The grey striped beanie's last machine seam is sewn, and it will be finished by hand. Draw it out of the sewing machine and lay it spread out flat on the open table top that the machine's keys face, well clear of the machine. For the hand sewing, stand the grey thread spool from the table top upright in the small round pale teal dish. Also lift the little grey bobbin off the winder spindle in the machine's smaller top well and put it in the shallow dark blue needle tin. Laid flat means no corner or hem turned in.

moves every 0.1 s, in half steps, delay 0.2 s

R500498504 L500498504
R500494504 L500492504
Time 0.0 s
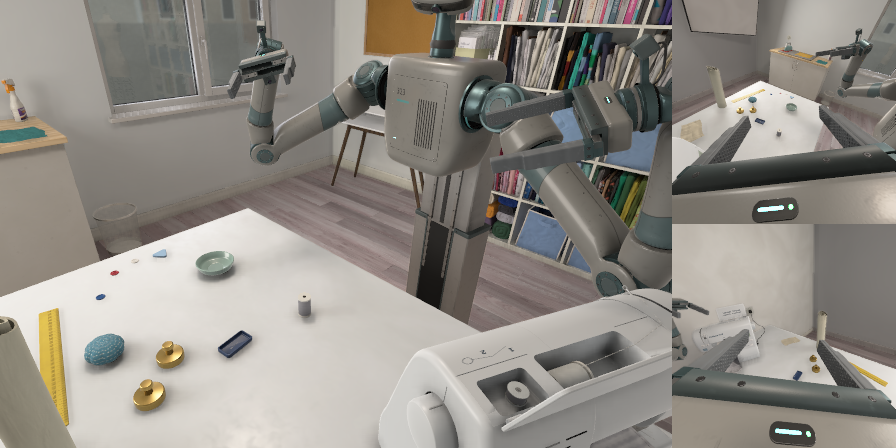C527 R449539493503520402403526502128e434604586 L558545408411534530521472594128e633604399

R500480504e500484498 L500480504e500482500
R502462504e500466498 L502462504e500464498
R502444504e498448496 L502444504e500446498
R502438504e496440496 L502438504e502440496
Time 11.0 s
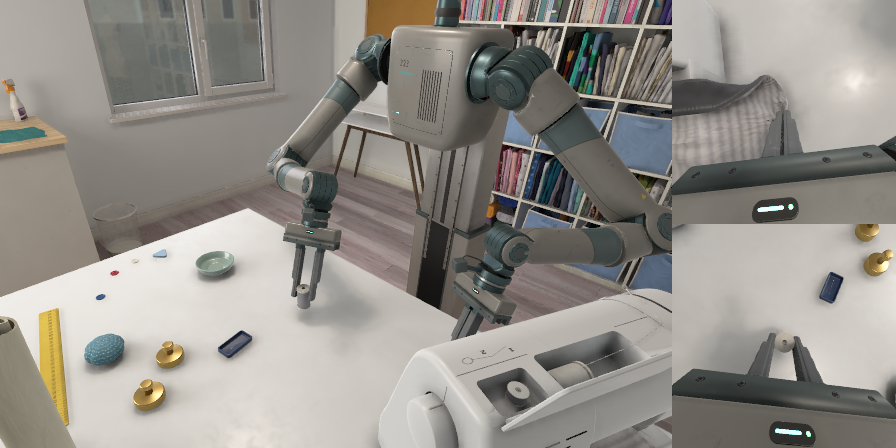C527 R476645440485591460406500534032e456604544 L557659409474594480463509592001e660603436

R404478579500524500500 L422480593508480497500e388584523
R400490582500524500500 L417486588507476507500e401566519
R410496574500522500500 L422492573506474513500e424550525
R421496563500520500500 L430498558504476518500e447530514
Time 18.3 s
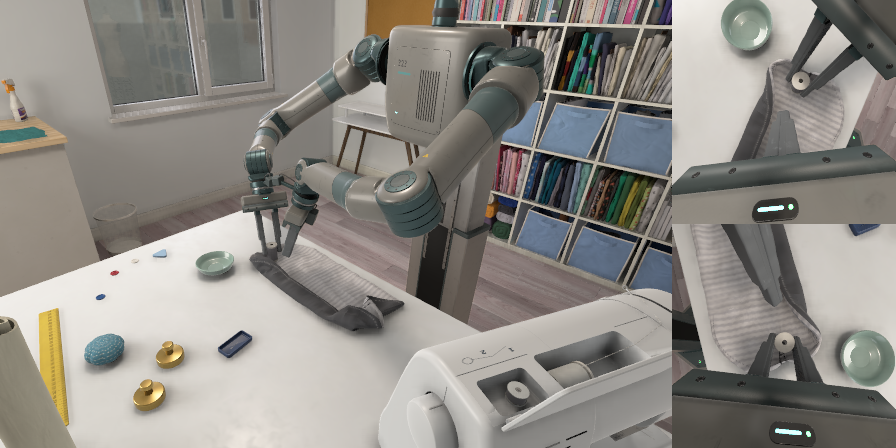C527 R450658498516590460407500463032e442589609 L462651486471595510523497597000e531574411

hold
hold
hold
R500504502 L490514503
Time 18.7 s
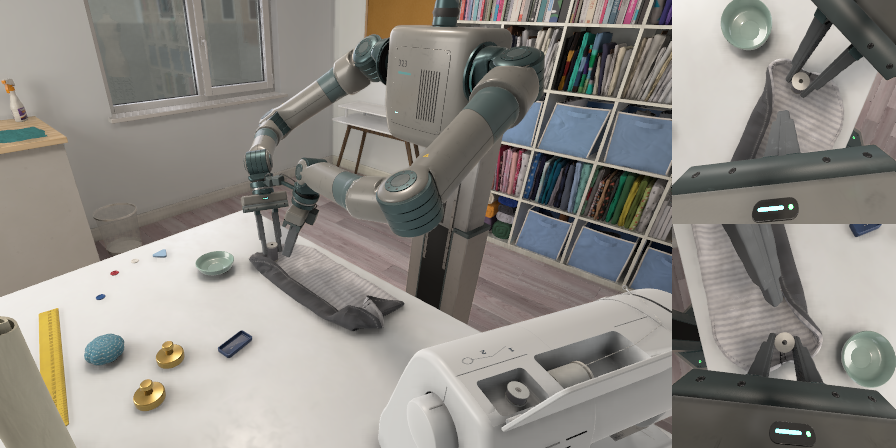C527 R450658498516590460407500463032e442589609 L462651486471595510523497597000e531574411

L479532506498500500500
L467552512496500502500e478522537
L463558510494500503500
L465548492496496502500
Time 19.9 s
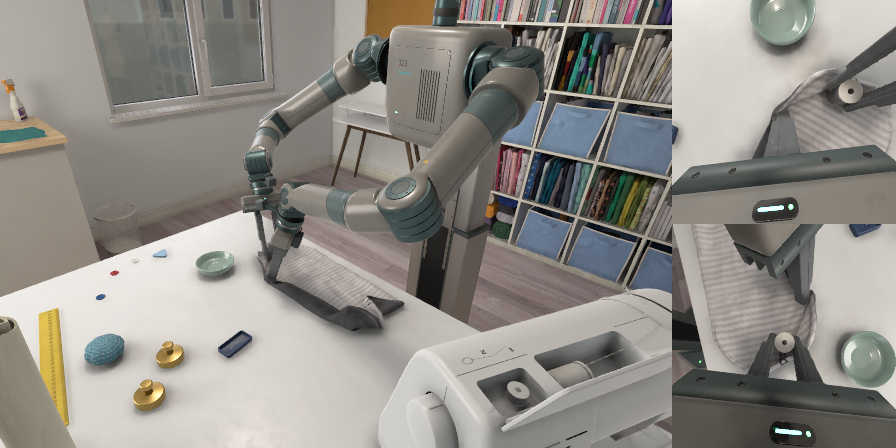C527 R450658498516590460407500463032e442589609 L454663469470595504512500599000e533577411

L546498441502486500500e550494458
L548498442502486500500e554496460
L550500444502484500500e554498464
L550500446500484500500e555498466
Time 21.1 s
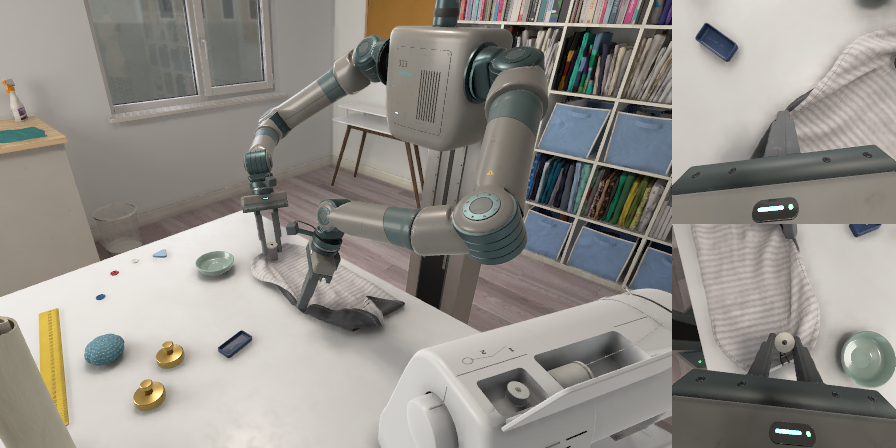C527 R450658498516590460407500463032e441589609 L478663441469595497481497598000e563575392

L553496450498476500500
L547482451498472500500
L543464455496470500510
L539436468494464503507e527478485
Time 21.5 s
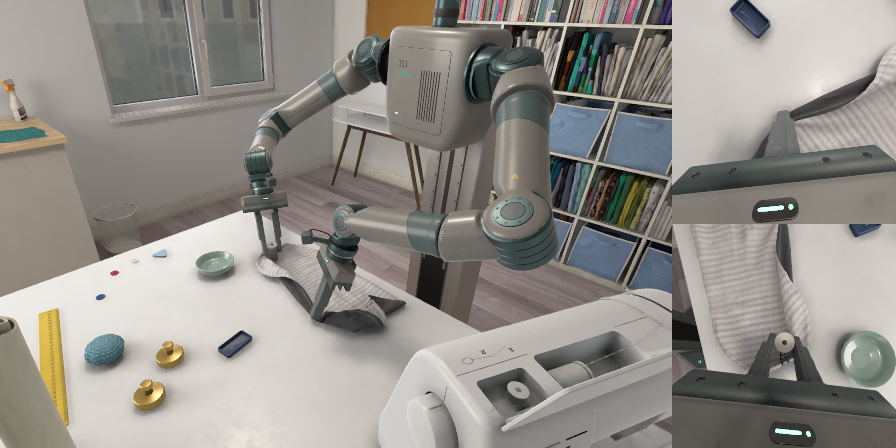C527 R450658498516590460407500463032e441589609 L487662432469595492467497594000e573575388

L541418485492462505510e519476486
L562422511495462509500e527488491
L588444534497464510521e542510497
L608462548499466512500e553526504
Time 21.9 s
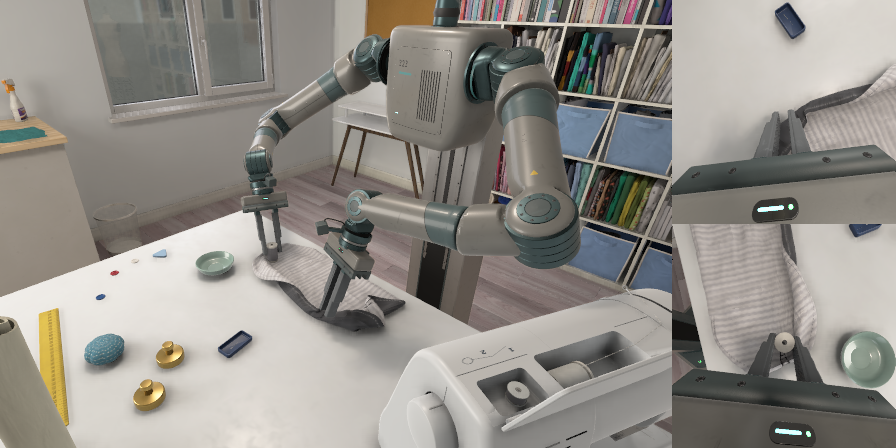C527 R450658498516590460407500463032e441589609 L497648429469593481444498583034e579572386

L611472554499470512507e551534508
L594478546499476510500
L570484536499482506500
L540490520500488504500
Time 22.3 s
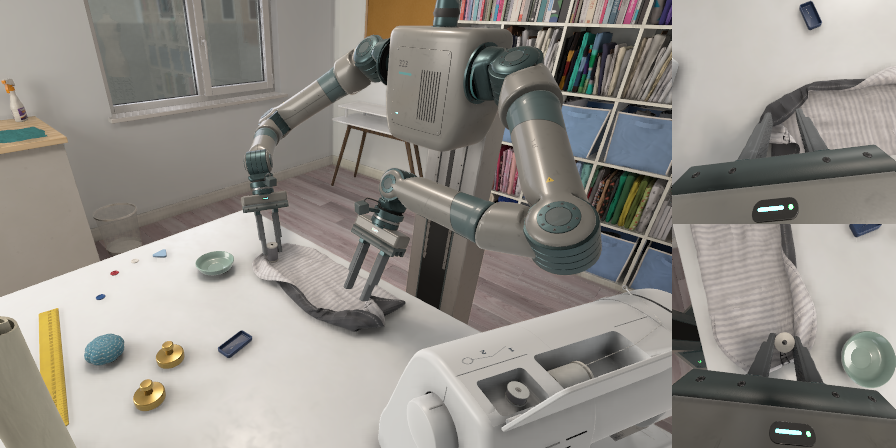C527 R451658498516590460407500463032e441589609 L515643437466591475431494572043e588577387

hold
hold
hold
hold
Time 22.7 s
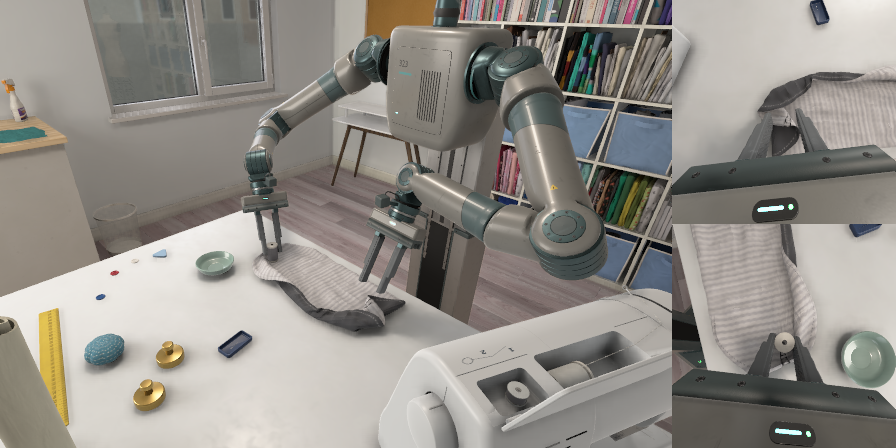C527 R450658498516590460407500463032e441589609 L518643439466591474428493569043e591579388

hold
L500500504
L498500504
hold
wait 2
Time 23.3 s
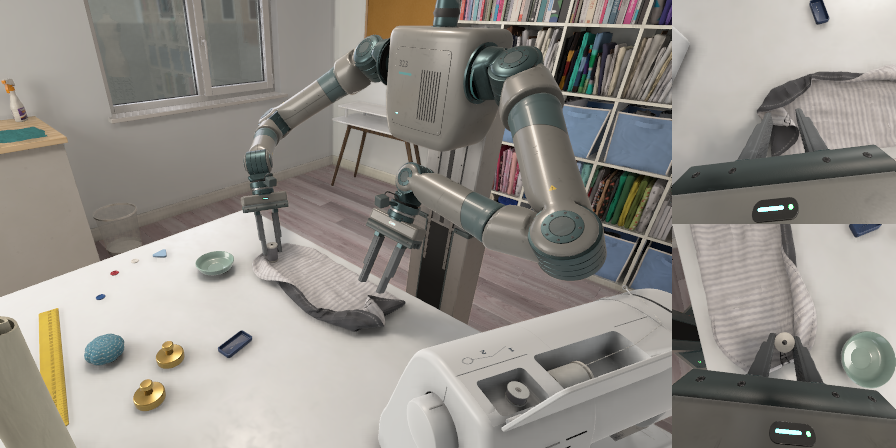C527 R450658498516590460407500463032e441589609 L518643439466591474428493570043e590579388

L503512508
L502528516
L503546524
L503556528e490534521
L503560530e488534521
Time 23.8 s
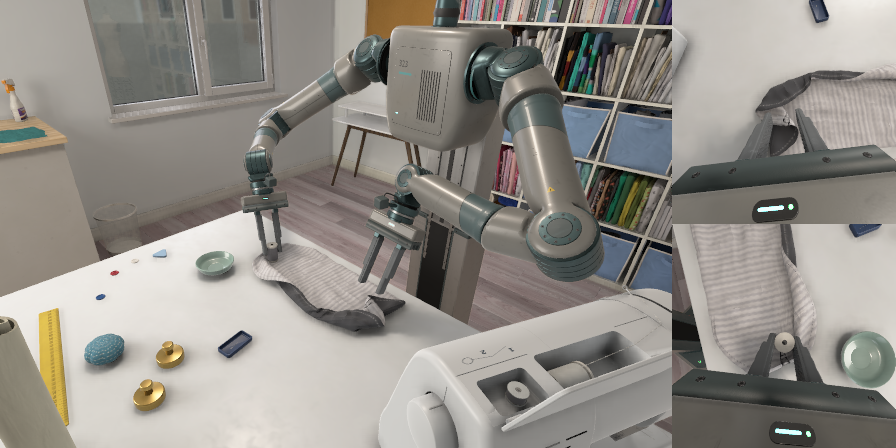C527 R450658498516590460407500463032e441589609 L518647441466591474428493569043e590583390

L503560528e475518515
L500550522e456490499
L501538510e438460485
L502522502e450460485
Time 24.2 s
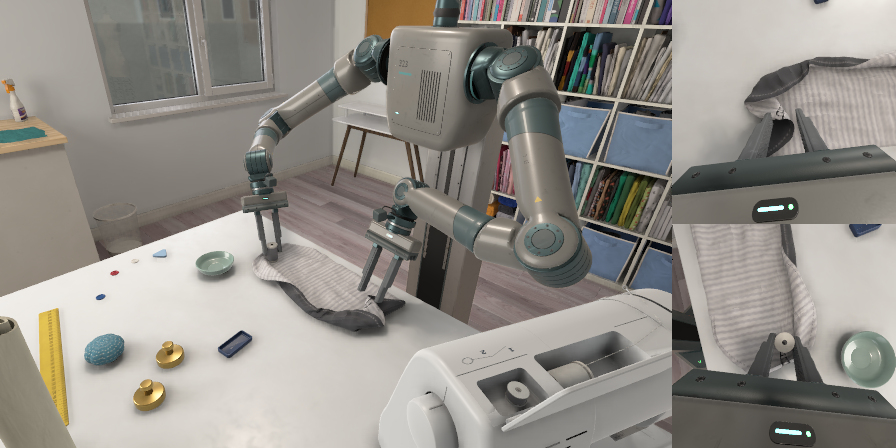C527 R450658498516590460407500463032e441589609 L519658446466590474428493569043e586586392

hold
L502502500
L502500500500502498460
L502498500500502500460
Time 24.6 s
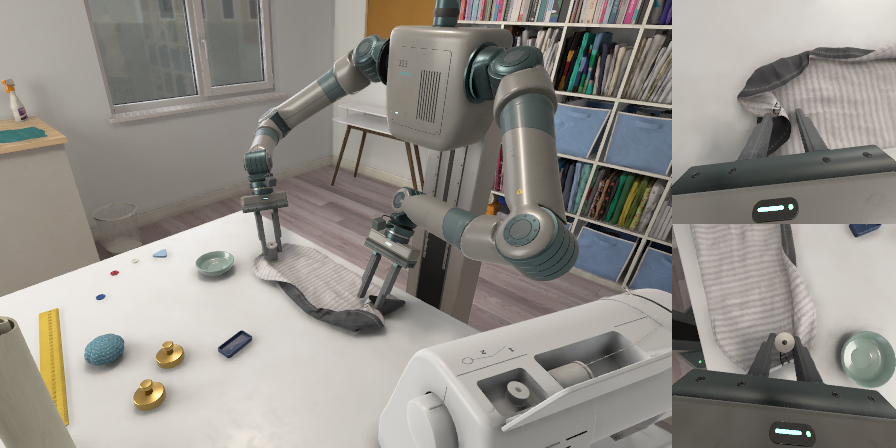C527 R450658498516590460407500463032e441589609 L519661446466590474428493569043e580581390

L500498500500500500460
L500498502500500500493
L500498502500500500495
hold
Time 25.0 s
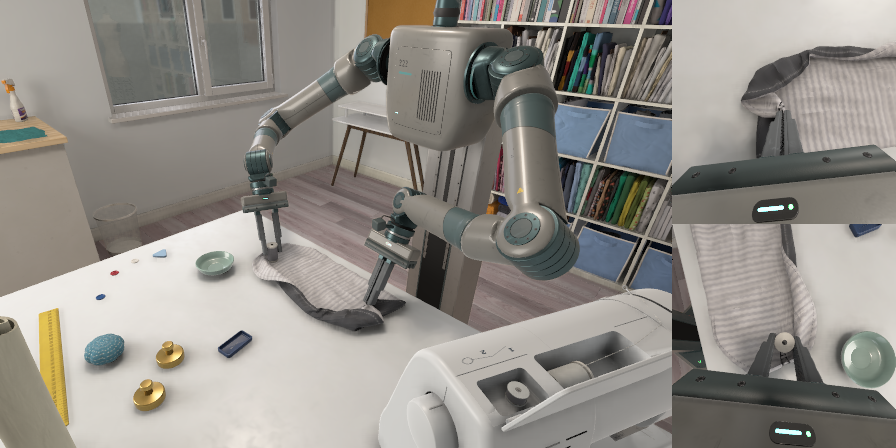C527 R450658498516590460407500463032e441589609 L519660446466590474429493570002e580581390

hold
L502500500
hold
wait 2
L509488491496498496500
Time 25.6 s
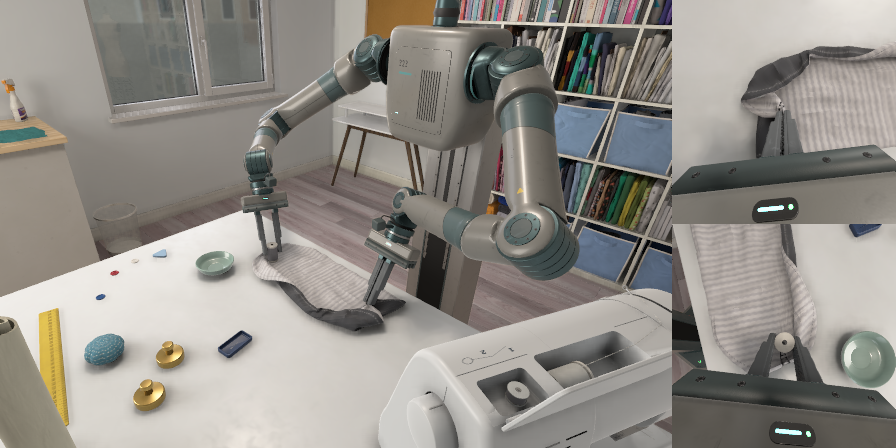C527 R450658498516590460407500463032e441589609 L519661446466591474429493570002e580581390

L518476480493498493500
L530466462489496489500
L541468451486496485500e506468481
L548482442486494483500e514468482
L550498440488496483500e524472483
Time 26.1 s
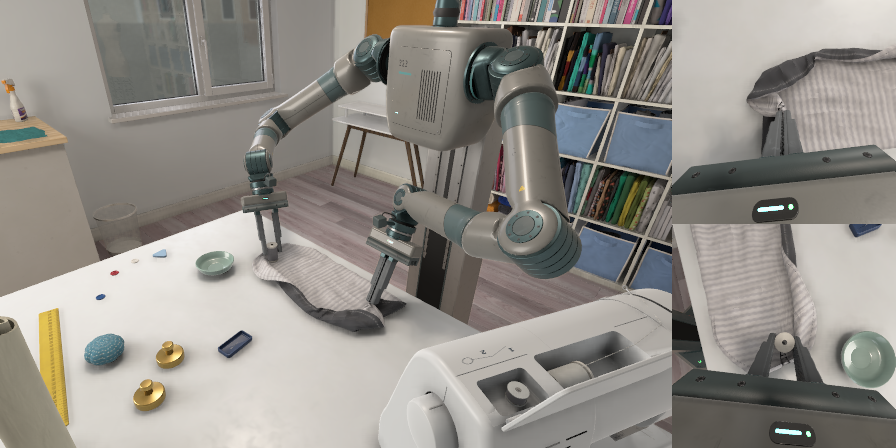C527 R450658498516590460407500463032e441589609 L522657442470591470428499569002e581578388

L548516442490496485500e533480486
L543524449492496487500e531486489
L536526458493496491500e525490491
L527524469495498492500
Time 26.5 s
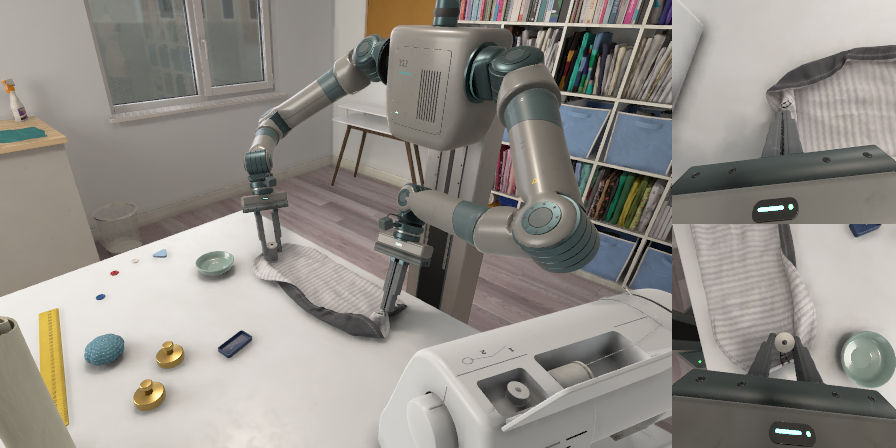C527 R450658498516590460407500463032e441589609 L531657430481591463426512567002e586574386

L516514480
L507506493
hold
hold
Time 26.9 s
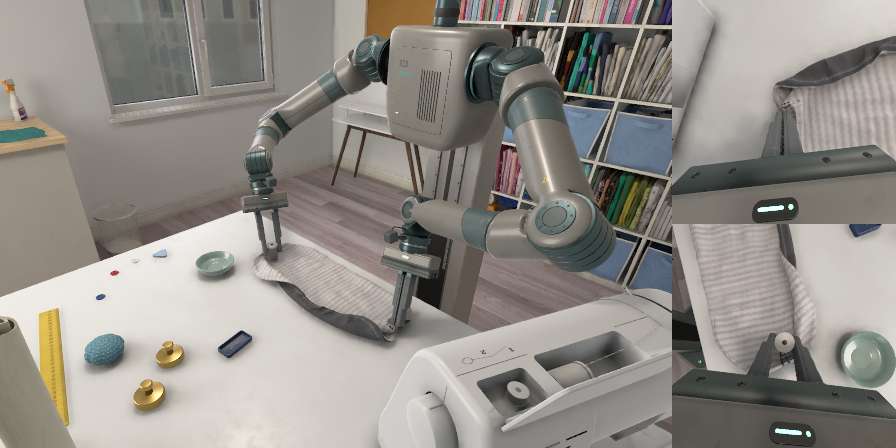C527 R450658498516590460407500463032e441589609 L534661426484590461426516566002e589573385

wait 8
L502498500
hold
hold
hold
hold
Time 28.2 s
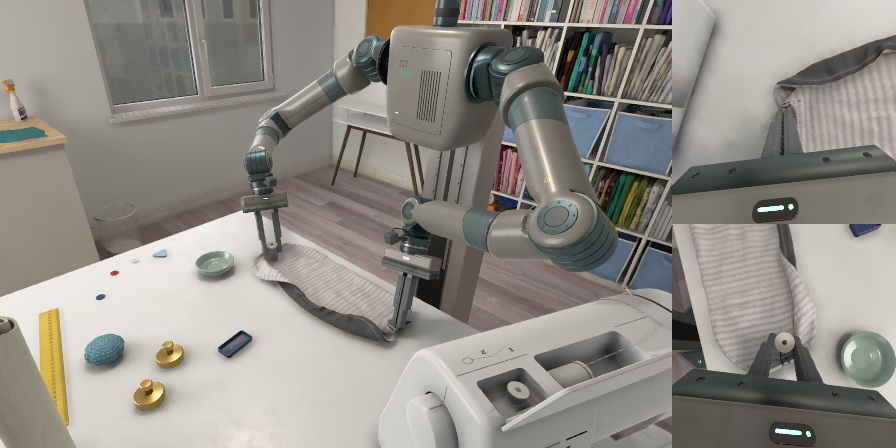C527 R450658498516590460407500463032e441589609 L535661426484590461426516566002e589573385

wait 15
R500484504 L500500502500500500524
R504462502 L500496502500500500526
R523440489500506502500 L502478502
R550434476500512500500 L502458502500504500500
R580452461500518500500 L489450507502516498500
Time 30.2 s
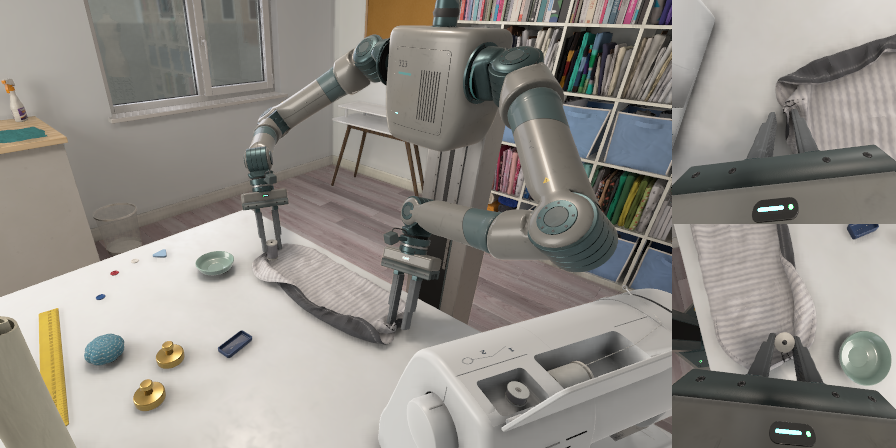C527 R451653497515591460407500464032e440587609 L534660426484591461426516566028e589573385

R599474451500524500500 L471454513506528497494
R609490446500526500500 L456466519508540495500
R610496443500526500500 L450474522509544495490e476454487
R610496443500526500500 L448482524509546495500e474456487
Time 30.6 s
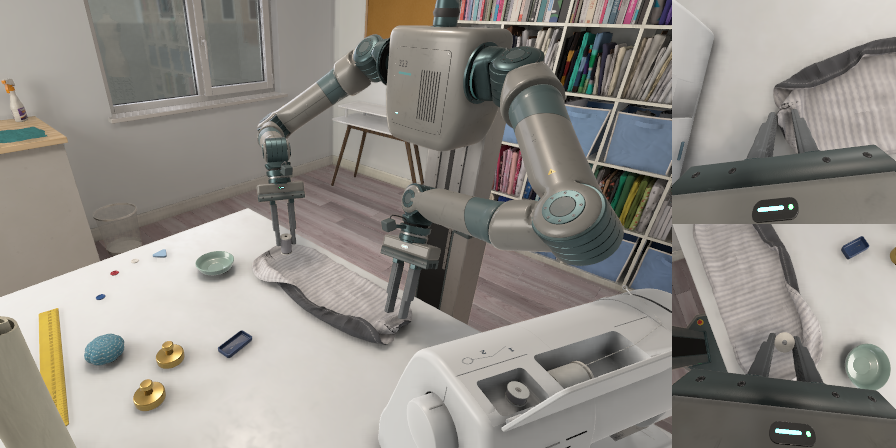C527 R467647489510591459403500476032e443595600 L530652428480592466437515576022e588567383

R611496445500526500500 L450484524510546497497e477454489
R611494445500528500500 L453488525508546497500e479462490
R609496446500526500500 L455488525508546497497
R598510443500524500500 L455492527508546497500
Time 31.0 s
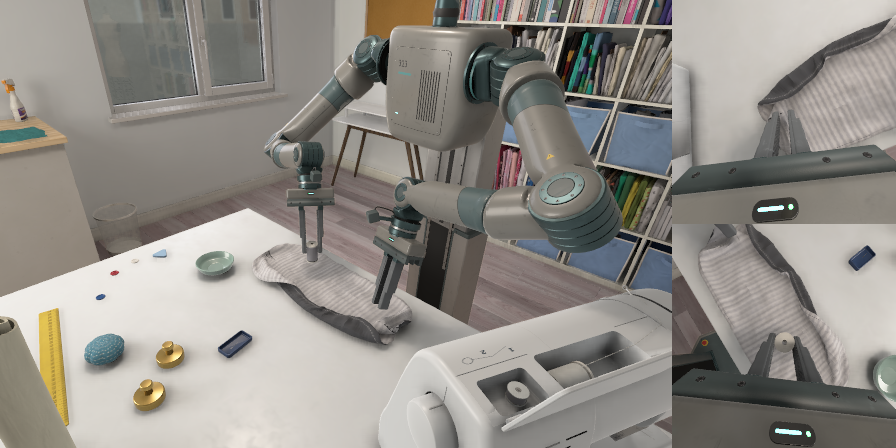C527 R486646479503591458400500492032e452608583 L521649432475594477461512591015e583560381

R580526441498518500500 L456494525508546499497
R548546446498512500500 L456496525506546499500
R521554455 L460498525506546499500e477470496
R505552475500502500500 L459500527506546499500e472470497
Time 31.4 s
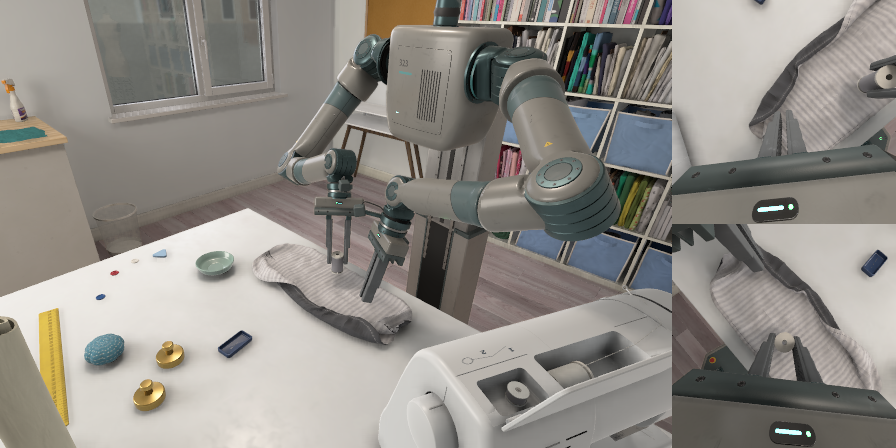C527 R501651467498591458400500505032e464617568 L512648436471595490492508599008e580555380

R499540490 L461502527506546501491e470472501
L461504528504546502500
R500508502 L465502526504546502500
L468502524504542500500
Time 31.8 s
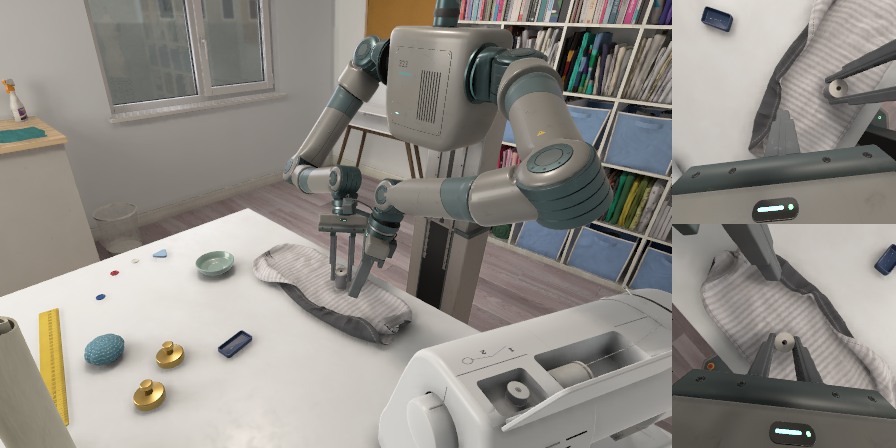C527 R501658465498591458400500505032e467619567 L506649440470595500517505598000e575550380

L472502519504534500500
L481502512502522500500
L491500507
hold
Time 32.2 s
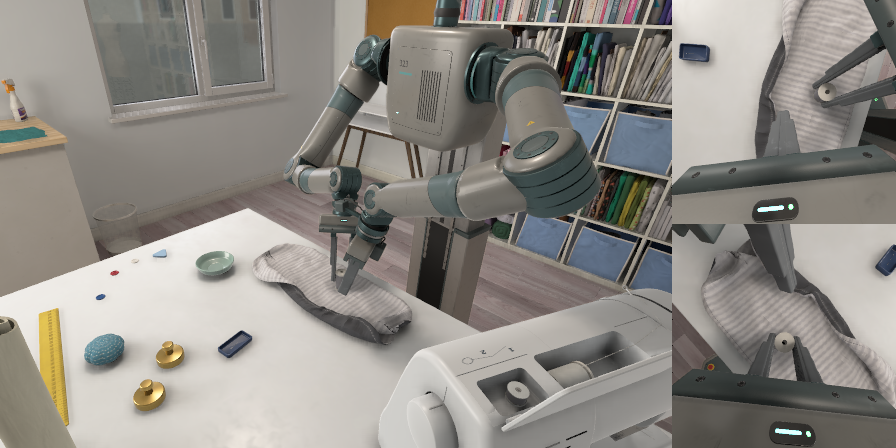C527 R501658464498590457400500505032e467619567 L501650443471595509539503592000e570547380

hold
hold
L492516505e487510506
L481534508e475522511
L471554511e464532516
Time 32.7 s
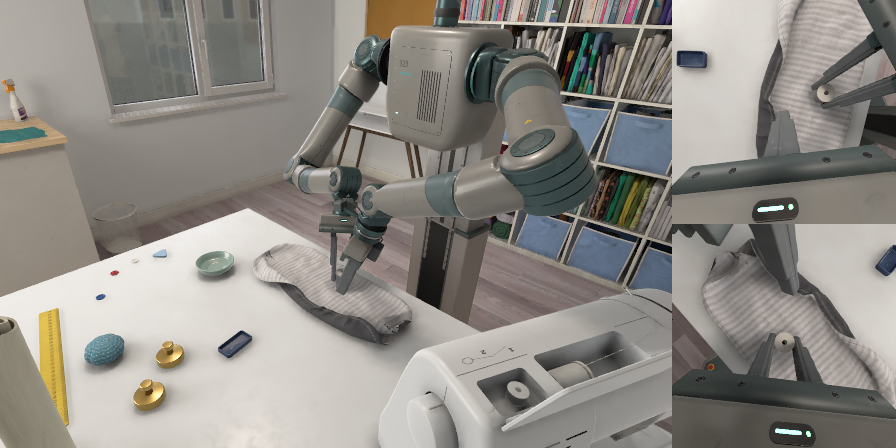C527 R501657464498590457400500505032e467619567 L500650443471595509539503592000e569547381

L465558512e460538521
L456550505e458532521
L445532496e456516519
L438514487e457498515
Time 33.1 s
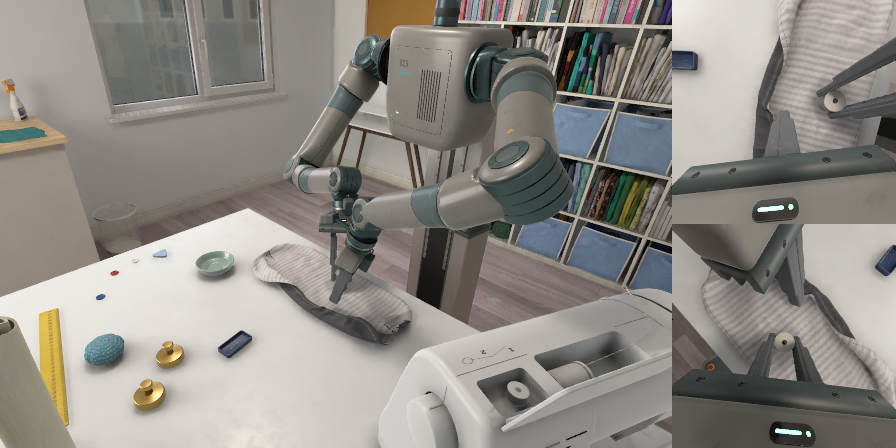C527 R501658464498590457400500505032e467619567 L495660445471595510539503592000e562553384

L436504487e455490515
L435500497e452496519
L437498513e446500524
L439496531e443504529
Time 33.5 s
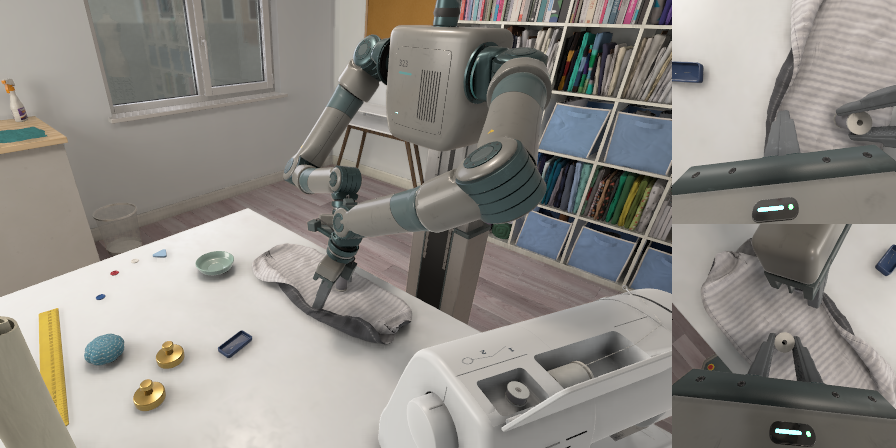C527 R501658464498590457400500505032e467619567 L482662443471595510539503592000e555553387

L444498542e443506530
L449498548e445510532
L453500551500498502500e446516536
L456498553500496502500e450516536
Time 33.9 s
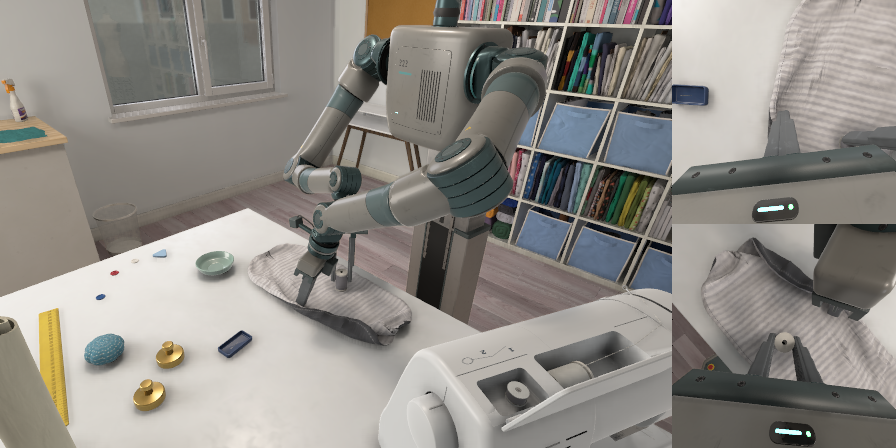C527 R501658465498590457400500505032e467619567 L473662449471595510539503592000e545554392

L458500557500494500500e450518538
L460500557500490500500e452520540
L460500557500490500500e452520542
L456498553500490500500e453518544
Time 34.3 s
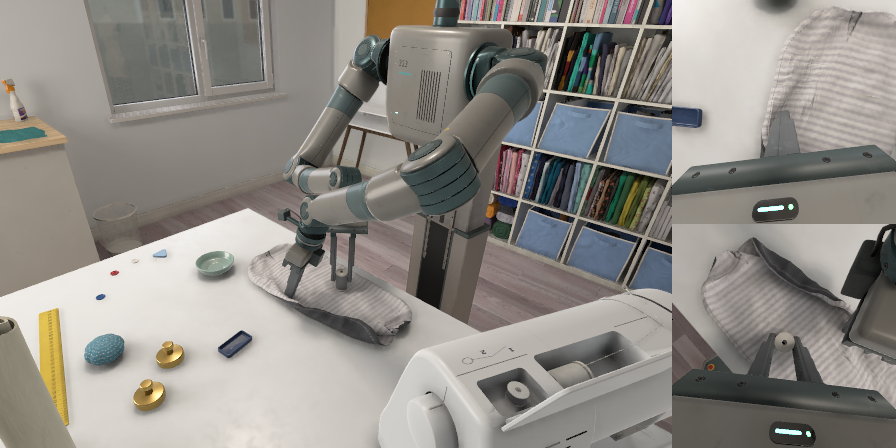C527 R501658465498590457400500505032e467619567 L465663460470595508535503594000e536557399

L451500548500490500500e453518546
L444498538500490500500e453512546
L439498531500490502500e455508545
L436498523498492502500
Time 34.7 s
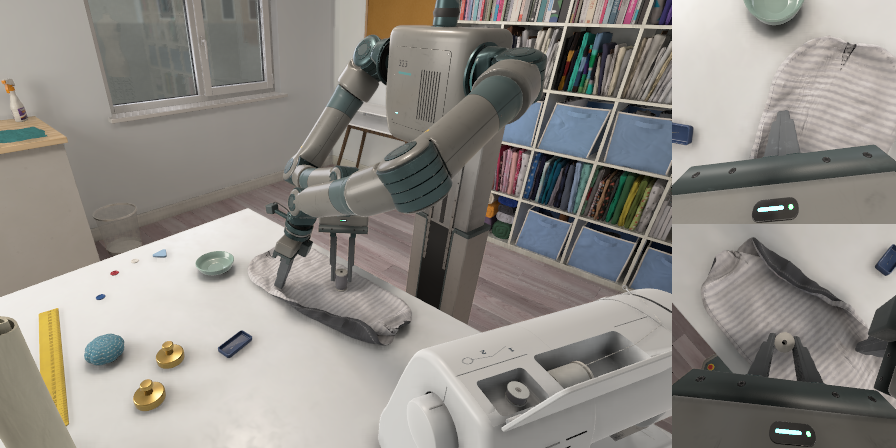C527 R501658465498590457400500505032e467619567 L455663468470595507529502596000e527559407

L436498519500492502500
L436494517500492500500
L439486515500492500500
L460460504
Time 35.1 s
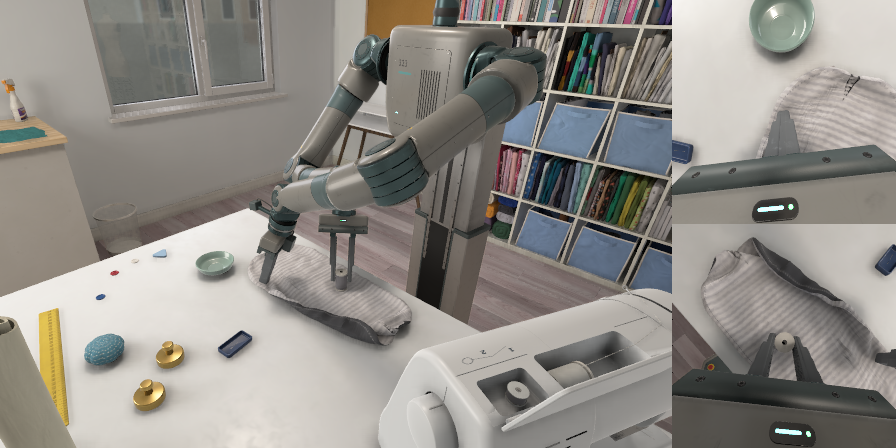C527 R501658465498590457400500505032e467619567 L444662471470595505524502597000e520560414

L485436492
L504424483
L512436485e507456475
L509460489e502468486
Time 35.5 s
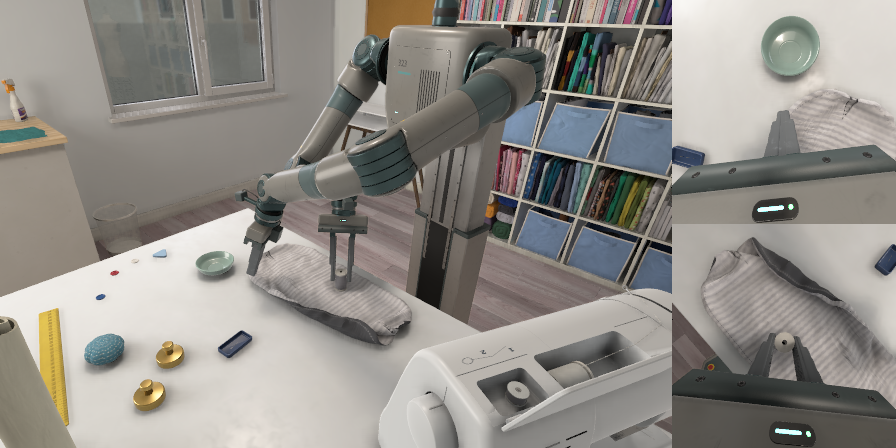C527 R501658465498590457400500505032e467619567 L441652470470595504523503597000e518555415

Le501486494
hold
L500498502
hold
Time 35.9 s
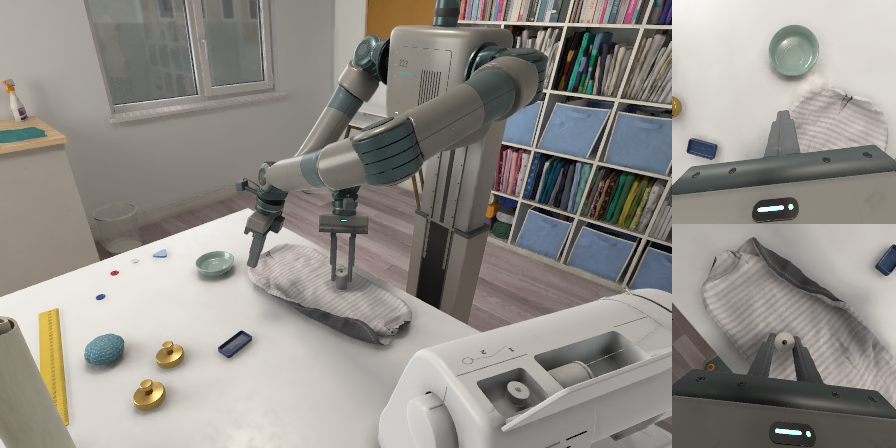C527 R501658465498590457400500505032e467619567 L441649469470595505523503597000e519551413

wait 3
L502498500
hold
hold
L523500491500494500500
L546502479500486500500
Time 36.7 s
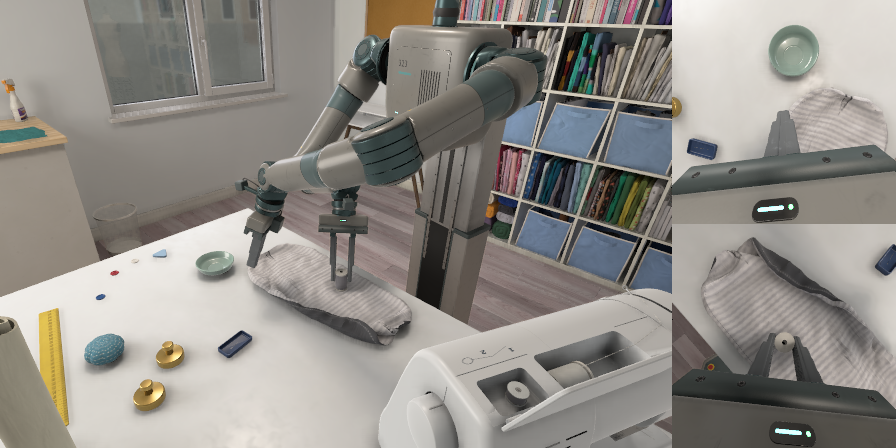C527 R501658465498590457400500505032e467619567 L441649469470595504523503597000e519551412

L580504461500478500500
L603506446500472500500
L616508439500468500500e581510433
L620510438500468500500e585512436
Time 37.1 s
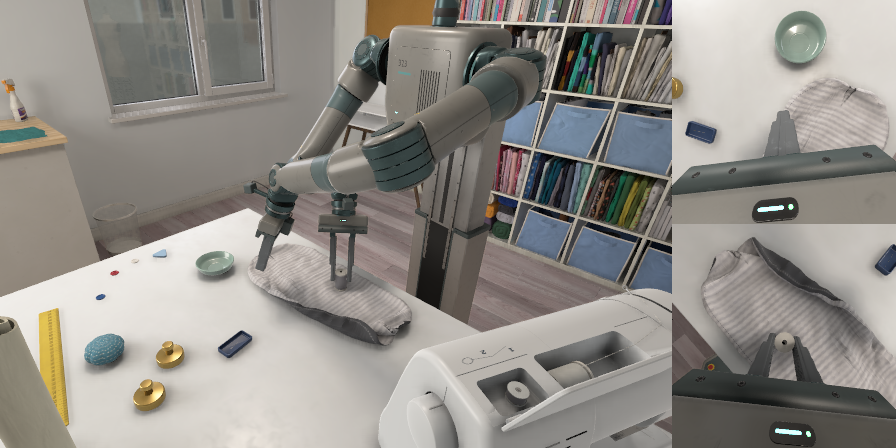C527 R501658465498590457400500505032e467619567 L452650463469595501512503599000e527552405

L616516439500468500500e586514442
L608526442500472500500
L585542450500480500500
L564556459
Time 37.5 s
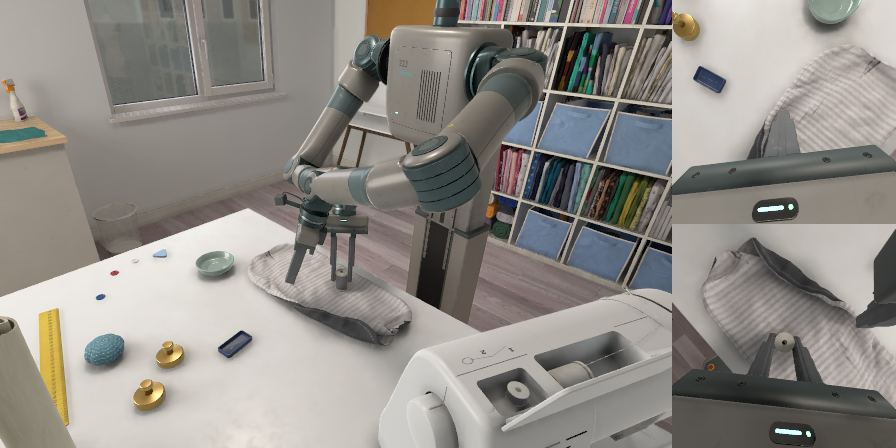C527 R501658465498590457400500505032e467619567 L475653451469595495491502600000e542555394

L546552459500492498500
L539538451500490498500e544514483
L534518446500486500500e546500479
L536506442500484500500e548496479
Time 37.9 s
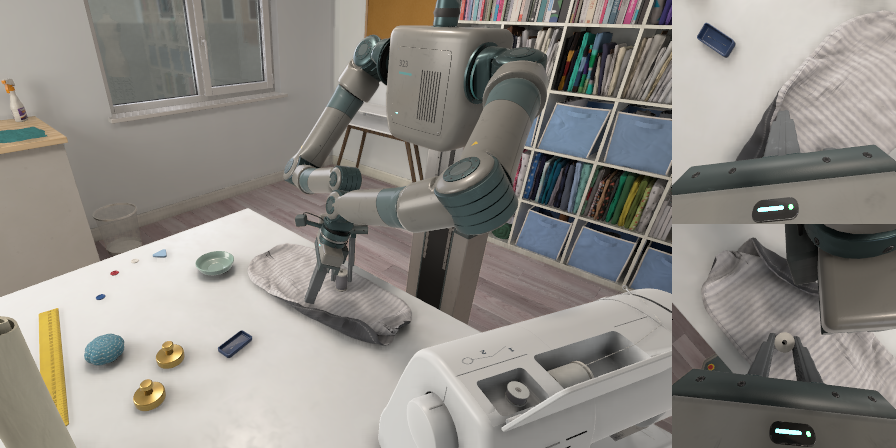C527 R501658465498590457400500505032e467619567 L483661444470595493486502599000e553561390

L538500441500480500500e550494478
L542498443500478500500e552492478
L546498447500478500500
L551498450498476500500
